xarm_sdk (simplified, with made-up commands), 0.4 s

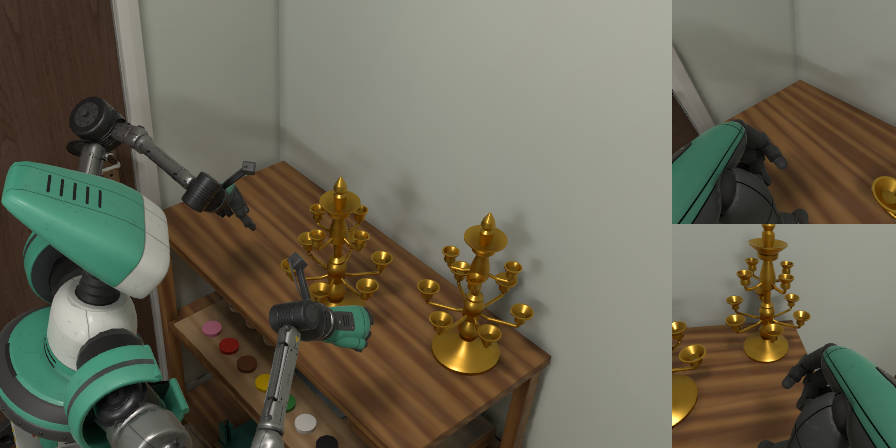R 490 -182 233, 17 49 -85, 96 -28 3, 38, tips 15 10 125, 15 83 125, 6 43 74, -10 40 66, -21 39 59. L 455 229 221, 50 -6 -86, -15 -99 -2, 29, tips 15 -16 125, 15 -77 125, 7 -43 74, -10 -40 66, -21 -39 59. Base. Camera -43 -1169 1336, 36 71 -61, 90 -43 4
right.set_servo_cartesian([489.9, -182.1, 233.1, 177.8, -31.4, 75.0])
right.set_gripper_position(338)
right.move_thumb(14.7, 9.9, 124.7)
right.move_index(15.0, 82.9, 125.4)
right.move_middle(6.4, 43.2, 74.4)
right.move_ring(-9.6, 40.4, 65.8)
right.move_little(-21.0, 39.2, 59.3)
left.set_servo_cartesian([454.6, 228.7, 221.0, -178.8, -30.3, -9.1])
left.set_gripper_position(256)
left.move_thumb(15.1, -16.2, 124.7)
left.move_index(15.0, -76.7, 125.3)
left.move_middle(6.6, -43.5, 73.8)
left.move_ring(-9.6, -40.5, 65.9)
left.move_little(-21.4, -39.2, 59.2)
base.move(0.0, 0.0, 0.0)

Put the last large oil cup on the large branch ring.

finish()
